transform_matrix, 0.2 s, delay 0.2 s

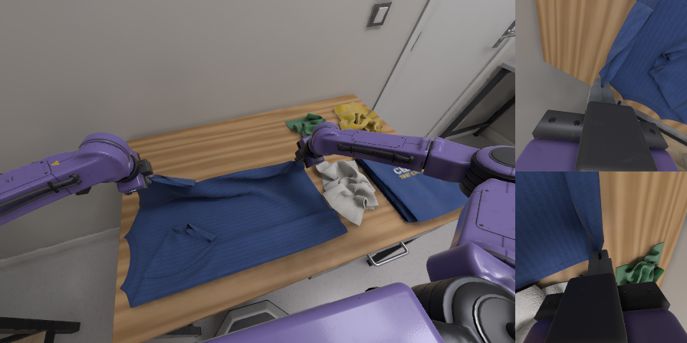R 586 -296 896, 44 7 -90, 89 12 44, 4. L 532 209 1009, 43 6 -90, -89 -13 -44, 3. Base. Head -14 52. Camera 123 -18 1487, 60 -15 -79, -24 -97 0
right matrix: -0.137 0.888 0.438 0.586 0.990 0.121 0.066 -0.296 0.006 0.443 -0.897 0.896; gripper: 0.004
left matrix: 0.145 -0.890 0.432 0.532 -0.989 -0.131 0.061 0.209 0.003 -0.436 -0.900 1.009; gripper: 0.003
base: 0.000 0.000 0.000
head: -0.244 0.907

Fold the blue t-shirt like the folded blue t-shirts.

right matrix: -0.054 0.895 0.442 0.590 0.999 0.046 0.029 -0.344 0.006 0.443 -0.896 0.896; gripper: 0.001
left matrix: 0.058 -0.897 0.438 0.578 -0.998 -0.053 0.023 0.163 0.003 -0.438 -0.899 1.009; gripper: 0.000
base: -0.023 -0.001 0.069
